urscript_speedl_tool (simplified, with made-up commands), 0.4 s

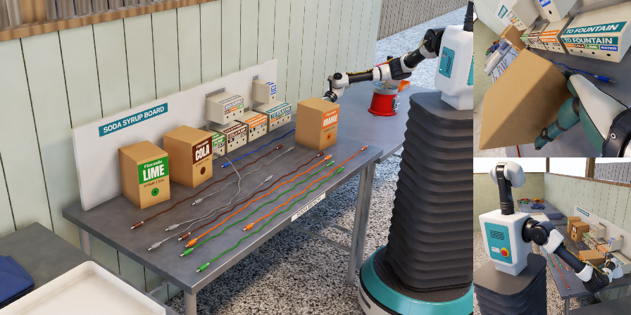R 410 945 2343, 2 40 -92, -95 28 10, 96, tips 15 -25 115, 20 129 109, 4 130 111, -13 127 108, -29 116 94. Base. Camera 1053, 0 44 90, 100 -1 0

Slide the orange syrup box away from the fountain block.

speedl(in_tool([0.001, 0.000, -0.001, 0.00, 0.00, 0.00]), a=5)
rq_move(0)
set_thumb([0.000, 0.000, 0.000])
set_index([0.000, 0.000, 0.000])
set_middle([0.000, 0.000, 0.000])
set_ring([0.000, 0.000, 0.000])
set_little([0.000, 0.000, 0.000])
set_base([0.000, 0.000, 0.000])
